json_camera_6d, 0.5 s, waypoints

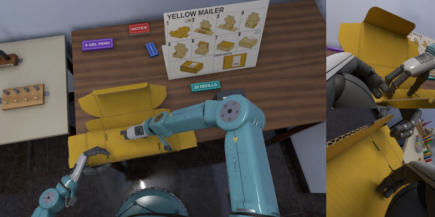R -107 104 958, -7 10 99, -99 15 -8, 64, tips 15 8 125, 21 86 126, 4 86 125. L -215 193 873, 86 -9 50, 15 99 -8, 24, tips 15 -26 124, 21 -65 126, 4 -66 125. Base. Camera 1736, 1 -34 -94
{"right": {"position": [-0.107, 0.104, 0.958], "rotation": [0.155, 0.984, -0.091, -0.986, 0.147, -0.082], "gripper": 0.064, "thumb": [0.015, 0.008, 0.125], "index": [0.021, 0.086, 0.126], "middle": [0.004, 0.086, 0.125]}, "left": {"position": [-0.215, 0.193, 0.873], "rotation": [0.483, -0.144, -0.863, 0.145, 0.986, -0.083], "gripper": 0.024, "thumb": [0.015, -0.026, 0.124], "index": [0.021, -0.065, 0.126], "middle": [0.004, -0.066, 0.125]}, "base": [0.000, 0.000, 0.000]}

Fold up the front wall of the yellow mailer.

{"right": {"position": [-0.106, 0.109, 0.969], "rotation": [0.158, 0.983, -0.094, -0.986, 0.151, -0.076], "gripper": 0.061, "thumb": [0.017, 0.013, 0.125], "index": [0.022, 0.092, 0.126], "middle": [0.004, 0.086, 0.125]}, "left": {"position": [-0.222, 0.154, 0.905], "rotation": [0.505, -0.187, -0.843, 0.156, 0.980, -0.123], "gripper": 0.005, "thumb": [0.018, -0.035, 0.123], "index": [0.021, -0.066, 0.126], "middle": [0.004, -0.066, 0.126]}, "base": [0.000, 0.000, 0.000]}
